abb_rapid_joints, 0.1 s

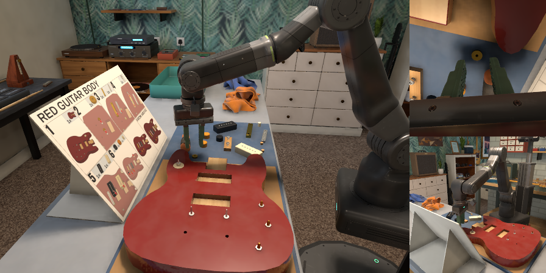R joints -23 42 66 0 72 -101, 618 166 65, 0 0 -100, 83 55 0, 32. Torso joints 337. Camera 307 824 471, 34 -82 -47, -92 -39 0
MoveAbsJ [-23.0,42.1,66.2,0.1,71.8,-100.6], vmax, fine, tool0;
g_MoveTo 31.8;
Set_torso [337.3];

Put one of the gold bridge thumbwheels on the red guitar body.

MoveAbsJ [-22.8,42.0,66.6,-0.1,71.3,-110.8], vmax, fine, tool0;
